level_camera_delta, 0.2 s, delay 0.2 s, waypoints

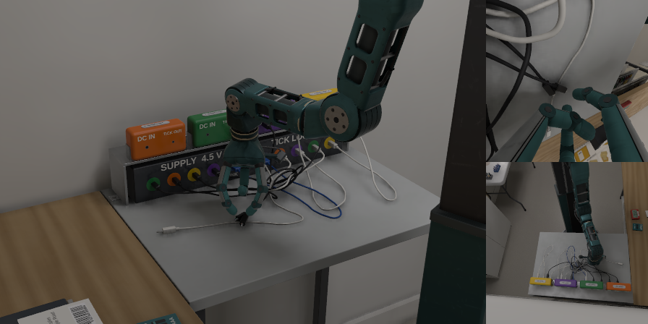R 2 704 1262, -4 86 -50, -7 -50 -86, 29, tips 0 29 107, 17 10 153, -17 10 152. Base. Camera 1563, 0 43 90, 100 0 0

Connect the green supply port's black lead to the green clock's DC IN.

R501505500501506500500t500501500i500500500m500500500 B500500500
